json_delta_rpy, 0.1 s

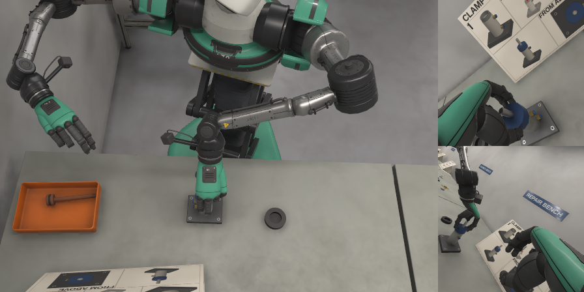R 525 -230 245, 29 50 -82, 38 72 57, 34, tips 15 22 124, 24 71 125, 6 71 126, -10 40 66, -22 39 59. L 516 73 111, -1 -1 -100, -95 -32 1, 40, tips 14 -18 124, 23 -74 125, 6 -73 125, -10 -43 56, -22 -42 51. Base. Camera 881 222 1163, -44 -13 -89, -31 95 1

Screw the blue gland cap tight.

{"left": {"rotation": {"roll": 0.0, "pitch": -0.2, "yaw": -11.0}, "grip": 0.27}}
